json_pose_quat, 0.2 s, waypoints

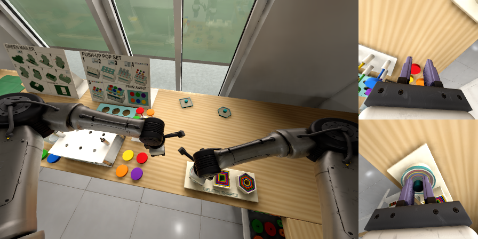R 324 -70 64, 0 0 -100, 90 -43 0, 22. L 400 111 102, 0 0 -100, -98 -21 0, 29. Base. Camera 229 7 628, 54 5 -84, 10 -100 0
{"right": {"position": [0.324, -0.070, 0.064], "rotation": [0.002, -0.847, -0.532, 0.000], "gripper": 0.022}, "left": {"position": [0.400, 0.111, 0.102], "rotation": [0.001, 0.777, -0.629, 0.000], "gripper": 0.029}, "base": [0.000, 0.000, 0.000]}

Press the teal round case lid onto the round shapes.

{"right": {"position": [0.324, -0.070, 0.056], "gripper": 0.021}}
